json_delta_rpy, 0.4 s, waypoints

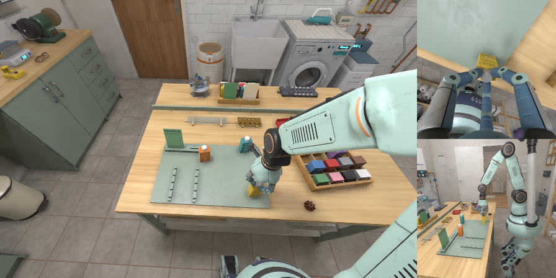R 303 42 110, 1 0 -100, -4 -100 0, 19, tips 0 -17 147, 15 9 147, -15 9 147. Base. Camera 47 214 683, 62 3 -78, 5 -100 0

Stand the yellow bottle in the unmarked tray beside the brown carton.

{"arm": {"position": {"x": 0.1, "y": -0.1, "z": -0.2}, "grip": 0.01, "thumb": {"thumb_x": 0.0, "thumb_y": 10.0, "thumb_z": -5.0}, "index": {"index_x": -13.5, "index_y": -8.2, "index_z": -8.3}, "middle": {"middle_x": 13.5, "middle_y": -7.5, "middle_z": -8.2}}, "base": {"forward": -0.1, "left": -0.2, "turn_left": 0.0}}
